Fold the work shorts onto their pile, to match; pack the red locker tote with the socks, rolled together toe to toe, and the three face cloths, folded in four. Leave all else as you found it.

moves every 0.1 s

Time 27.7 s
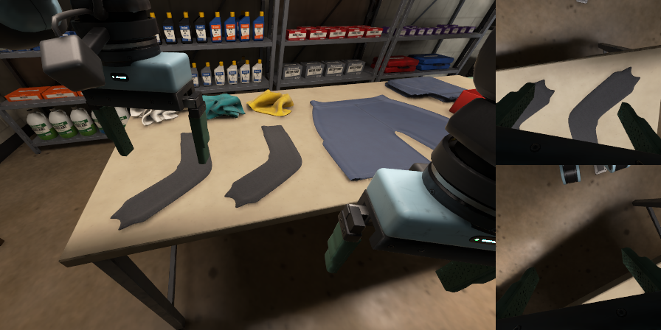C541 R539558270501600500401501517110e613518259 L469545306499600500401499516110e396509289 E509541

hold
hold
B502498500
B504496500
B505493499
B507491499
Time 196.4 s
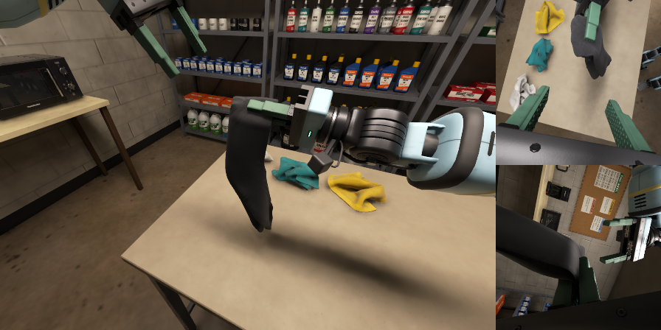C537 R502533338408492538490411455005e620545282 L474517346548588503459526413075e422511285 E494537

R500500500470497511500
R500499500470497511500
R500500501470498512500
R500500501470498512500
R500501500470497512500e499507500
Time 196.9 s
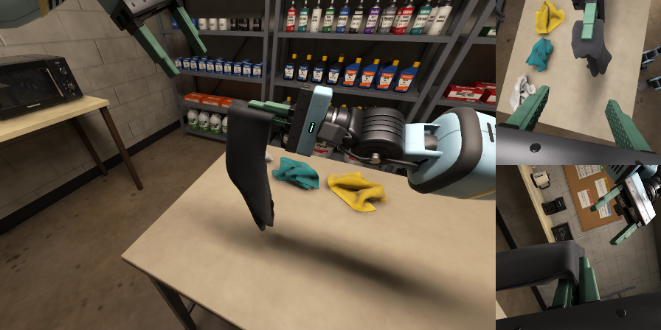C537 R502533338408492538512401509004e620546282 L474517346548588503459526413075e422511285 E494537

R501499500470497511500e498509500
R500500500470497511500
R500500500470497512500e498512501
R500498500470497512500e498514500
R500501500470497511500
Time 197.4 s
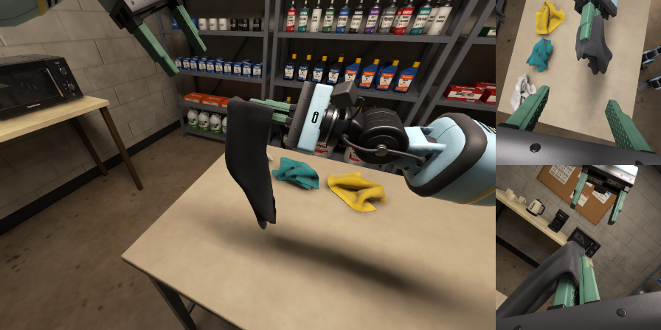C537 R502534337407493537530426560004e619552283 L474517346548588503459526413075e422511285 E494537

R500502501470498511500e498511501
R500499501470498512500
R500500500470497512500
R500499500470497512500
R500499500470497512500
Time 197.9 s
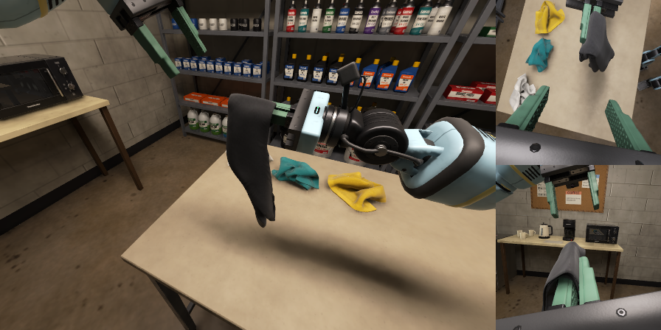C537 R502533338408492537538477589004e619556283 L474517346548588503459526413075e422511285 E494537

R500500500469497511500
R501500500469497511500
R501500500470498512500
R500501500470498512500
R500500500470497512500
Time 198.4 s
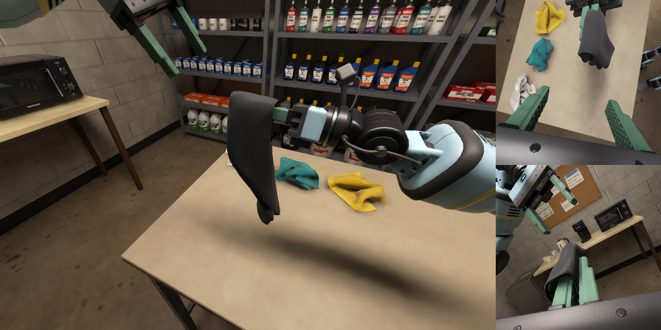C537 R502533338408492538533536588004e618559283 L474517346548588503459526413075e422511285 E494537

R500500500469497512500e499503500
R500500500469497512500
R500500500470497511500
R500500500470497511500
R500499500470497512500
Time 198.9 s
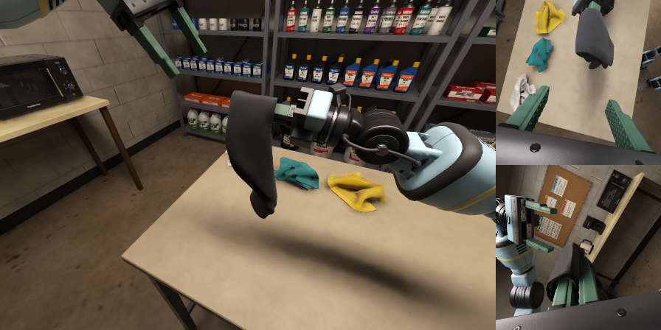C537 R502533338408492537515582555004e617562284 L474517346548588503459526413075e422511285 E494537

R500500500469497512500
R500501500469497512500e499502500
R500499500470497512500
R500499500470497511500
R500500500469497511500
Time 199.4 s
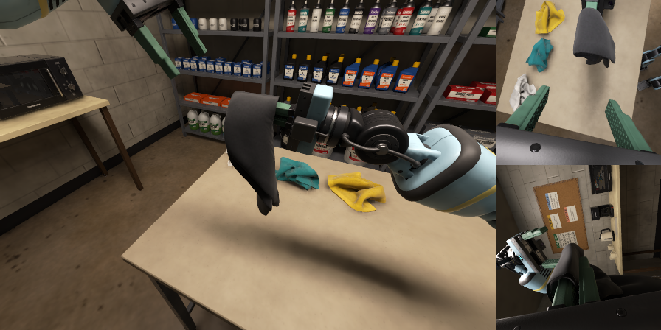C537 R502533338407492537493600503004e616564284 L474517346548588503459526413075e422511285 E494537

R500500500470498512500
R500500500472498511500
R500500500475497509500
R500500500480498507500
R500500500486499506500
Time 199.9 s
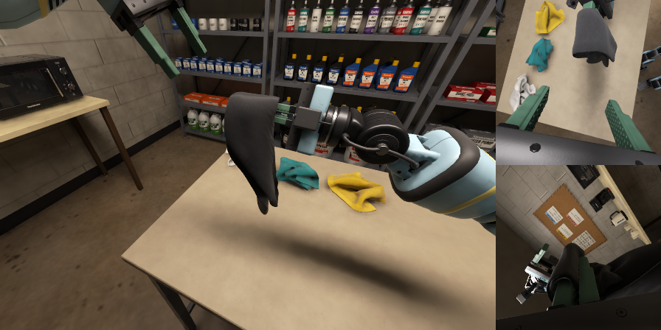C537 R502534338408493537478590462004e615567284 L474517346548588503459526413075e422511285 E494537

R500500500493499503500
hold
R500500500499500500500
hold
hold
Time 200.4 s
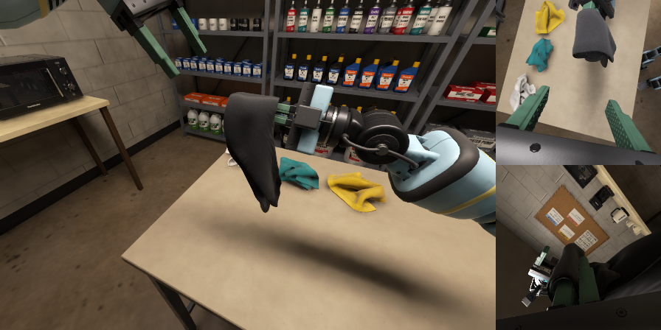C537 R502534338408493537475586456004e615567284 L474517346548588503459526413075e422511285 E494537

hold
hold
hold
hold
hold
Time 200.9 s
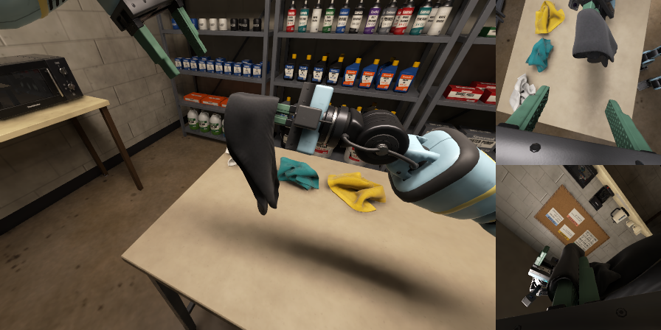C537 R502534338408493537475586456004e615567284 L474517346548588503459526413075e422511285 E494537

hold
hold
hold
hold
hold
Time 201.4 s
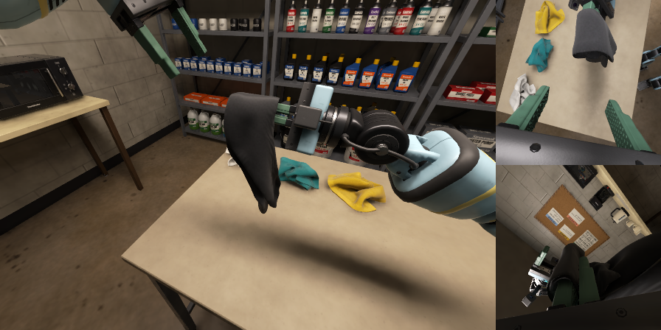C537 R502534338408493537475586456004e615567284 L474517346548588503459526413075e422511285 E494537

hold
hold
hold
hold
hold
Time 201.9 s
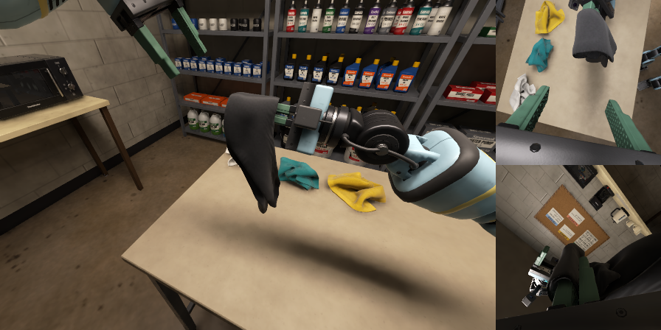C537 R502534338408493537475586456004e615567284 L474517346548588503459526413075e422511285 E494537

hold
hold
hold
hold
hold
hold
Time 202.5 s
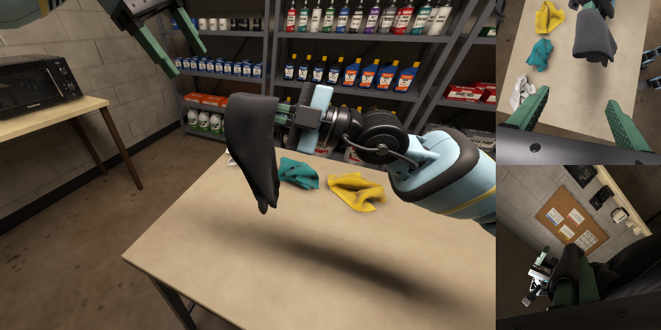C537 R502534338408493537475586456004e615567284 L474517346548588503459526413075e422511285 E494537

hold
R499500500
R498500499499499500500e501497501
R497501497499498500500e501496501
R497502496498498500500e501497500
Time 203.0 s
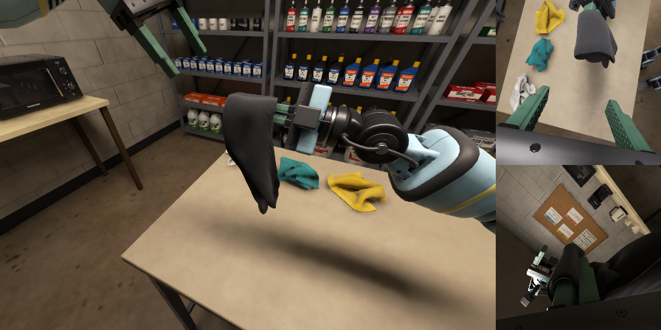C537 R501534337407493536476586455004e615566284 L474517346548588503459526413075e422511285 E494537

R496502495498497500500e500498501
R495502494497496500500e499496502
R494503494497496500500e499497502
R493501493496495501500e498497502
R492503491494494500500e499497502
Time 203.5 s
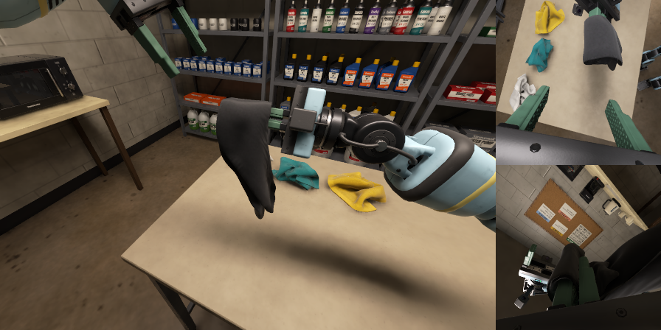C537 R498535333404494529479583448004e615565285 L474517346548588503459526413075e422511285 E494537

R492504490493494500500e498495503
R491504489492494499500e499493503
R490504488490493499500e499488504
R490504488488493499500e500482504
R492505491486495498500e501478503
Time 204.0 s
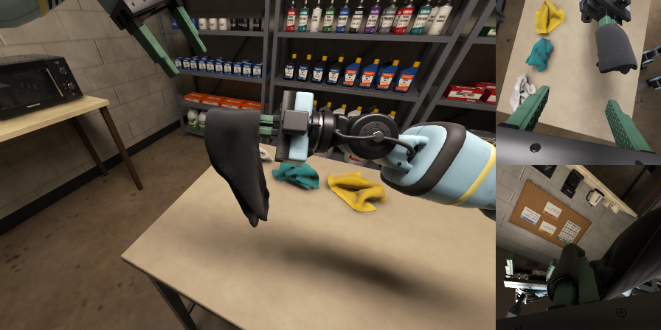C537 R493537327402499518487572432004e614559287 L474517346548588503459526413075e422511285 E494537

R493504493485496497500e502474502
R494504494484497497500e500472502
R495505495484499497500e502472500
R496505497483500497500e501469499
R497505498481501497500e498466499
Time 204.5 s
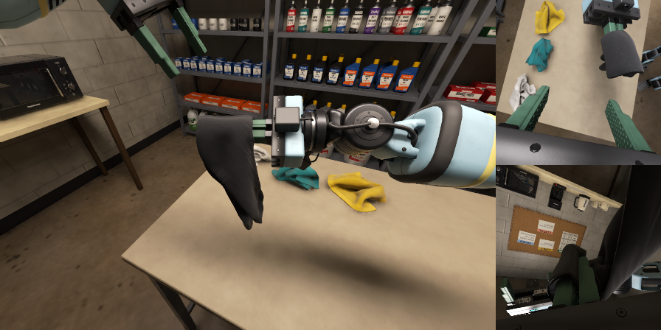C537 R490539325401507514492552415004e614544288 L474517346548588503459526413075e422511285 E494537

R497505499480501496500e499468498
R497506500478502496500e496466498
R498505501476504496500e495466497
R499506502475505496500e494467496 Le500499500
R499506503474506497500e492469496
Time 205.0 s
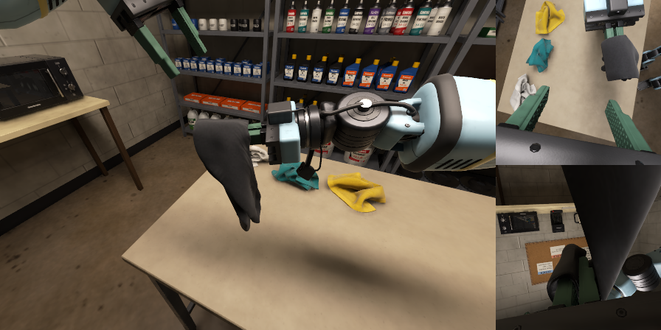C537 R489543325403520514488509401004e612527286 L474517346548588503459526413075e422511285 E494537

R499508504474506498500e491472496
R500506505474507499500e491472495
R501507505474508499500
R501507505475508499500
R501509506476508500500e491483497
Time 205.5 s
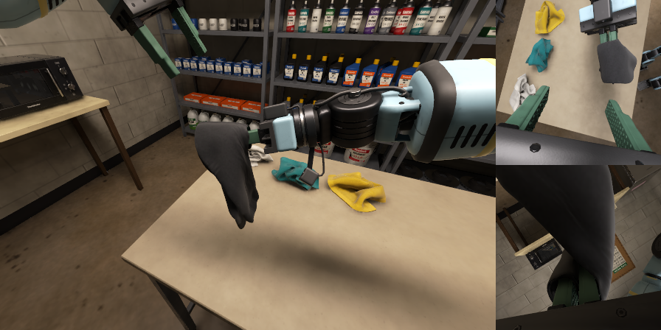C537 R489546328405528515475463410004e607514284 L474517346548588503459526413075e422511285 E494537

R502509507478508501500e491484497
R503509507479509502500e492487498
R503509507480509502500e493490499
R504510508482509503500e495493499
R505512510483509503500e496497500
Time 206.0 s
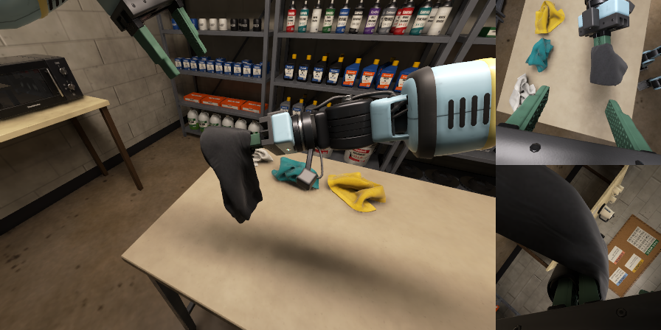C537 R490551332407530520465433434004e603508283 L474517346548588503459526413075e422511285 E494537

R506512510485509503500e498500501
R507512510486509504500e500501501
R508512509488509504500e502505502
R508513509489509503500e505509502
R509513509491509503500e508512502
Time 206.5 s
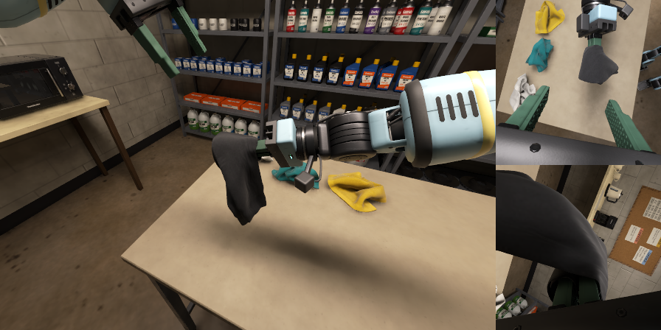C537 R494557337409529528461418458004e604510284 L474517346548588503459526413075e422511285 E494537

R510513508492508503500e509514502
R510510508493507503500e512519502
R508510506494506503500e513522502
R506507504496505502500e511522502
R504505502e510519501
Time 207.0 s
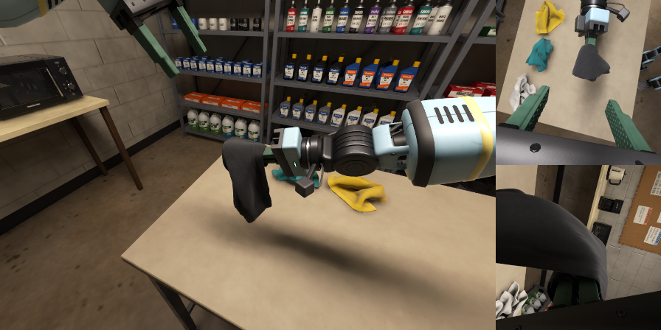C537 R499562340411528536461413470004e610520285 L474517346548588503459526413075e422511285 E494537

R502503501499501501500e508517501
R502502502499501501500
hold
R502500501499501500500
hold
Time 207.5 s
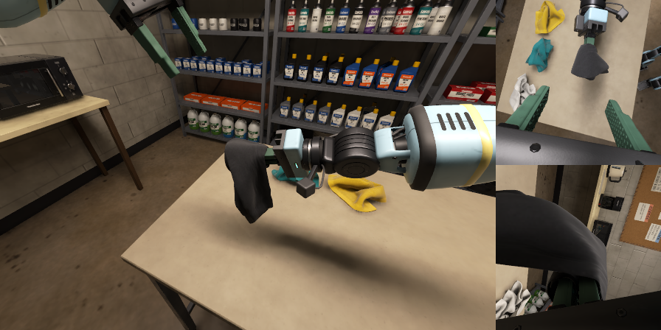C537 R500563341411528537461412472004e612524285 L474517346548588503459526413075e422511285 E494537

R501501500499501500500
hold
hold
hold
L500500500
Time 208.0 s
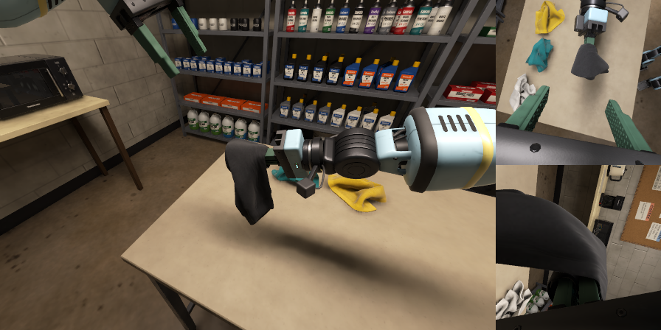C537 R500563341411528537461412472004e613526285 L474517346548588503459526413075e422511285 E494537

hold
hold
hold
hold
hold
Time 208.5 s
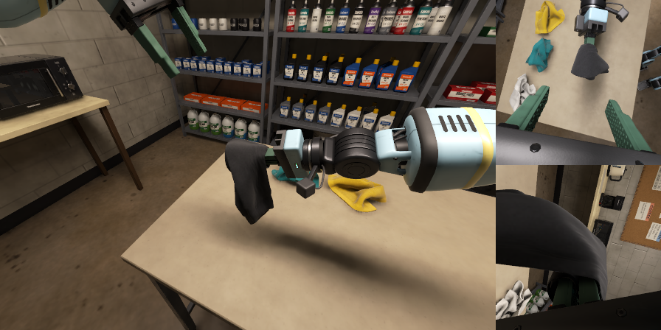C537 R500563341411528537461412472004e613526285 L474517346548588503459526413075e422511285 E494537

hold
hold
hold
hold
hold
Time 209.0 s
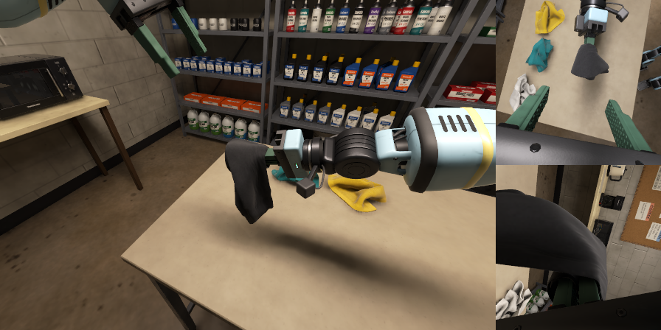C537 R500563341411528537461412472004e613526285 L474517346548588503459526413075e422511285 E494537

hold
hold
hold
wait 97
R500500500495502502500
R500500500490504504500
